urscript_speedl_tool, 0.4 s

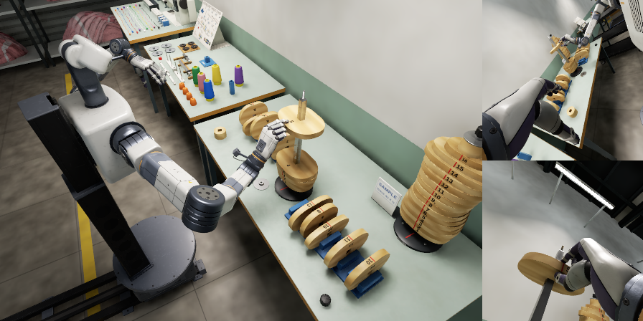R 123 636 837, 83 -6 56, -6 -100 -2, 7, tips 15 31 123, 15 62 125, 7 45 63, -10 43 56, -22 42 51. L -459 664 1252, 30 94 -17, -82 34 46, 96, tips 15 12 123, 21 -106 124, 4 -106 125, -13 -107 122, -28 -104 102. Base. Camera 998, -4 69 72, 100 6 0

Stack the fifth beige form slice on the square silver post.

speedl(in_tool([0.005, -0.230, -0.015, 0.01, -0.01, 0.00]), a=5) # right
rq_move(255) # right
set_thumb([0.000, 0.000, 0.000]) # right
set_index([0.002, -0.002, 0.000]) # right
set_middle([0.000, 0.000, 0.000]) # right
set_ring([0.000, 0.000, 0.000]) # right
set_little([0.000, 0.000, 0.000]) # right
speedl(in_tool([0.000, 0.000, 0.000, 0.00, 0.00, 0.00]), a=5) # left
rq_move(0) # left
set_thumb([0.000, 0.000, 0.000]) # left
set_index([0.000, 0.000, 0.000]) # left
set_middle([0.000, 0.000, 0.000]) # left
set_ring([0.000, 0.000, 0.000]) # left
set_little([0.000, 0.000, 0.000]) # left
set_base([0.000, 0.000, 0.000])
